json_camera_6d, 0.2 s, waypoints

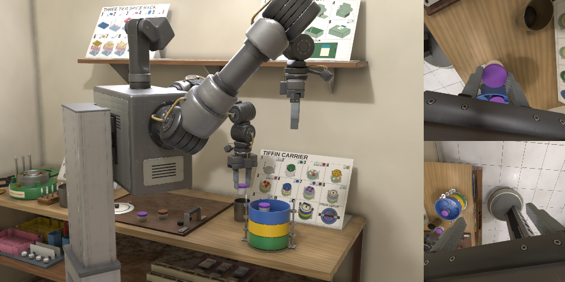R 236 -55 1341, 0 98 19, -20 19 -96, 110. L 118 172 1849, 0 98 19, 89 -8 45, 41. Camera 715, 0 -98 -19
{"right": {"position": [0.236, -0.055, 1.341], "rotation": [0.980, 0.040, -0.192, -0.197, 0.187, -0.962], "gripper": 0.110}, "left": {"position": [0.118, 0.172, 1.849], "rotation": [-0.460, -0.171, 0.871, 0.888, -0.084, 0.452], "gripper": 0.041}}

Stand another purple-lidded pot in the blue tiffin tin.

{"right": {"position": [0.236, -0.055, 1.341], "rotation": [0.981, 0.041, -0.192, -0.196, 0.188, -0.962], "gripper": 0.110}, "left": {"position": [0.160, 0.168, 1.809], "rotation": [-0.460, -0.170, 0.872, 0.888, -0.089, 0.451], "gripper": 0.031}}
